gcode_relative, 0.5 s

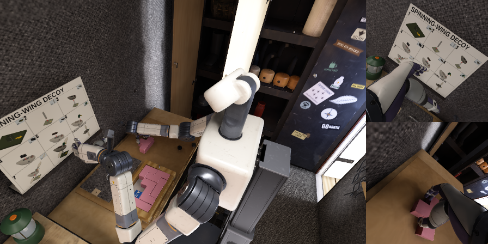R 617 -279 830, 1 0 -100, 0 -100 0, 59, tips 15 10 124, 24 84 126, 6 84 125, -10 40 66, -22 39 59. L 559 135 1221, 60 -72 -36, -77 -64 -3, 96, tips 15 12 123, 21 -106 124, 4 -106 125, -13 -107 122, -28 -104 102. Base. Camera 16 535 1841, 27 -71 -65, -91 -41 7

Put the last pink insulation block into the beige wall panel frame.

T1 G91 G1 X0.2 Y-0.2 Z-13.0 A0.0 B0.0 C0.0 S42.7
T1 M100 (thumb) 0.1 4.8 0.0
T1 M100 (index) 0.0 -7.7 0.0
T1 M100 (middle) 0.0 -7.2 0.1
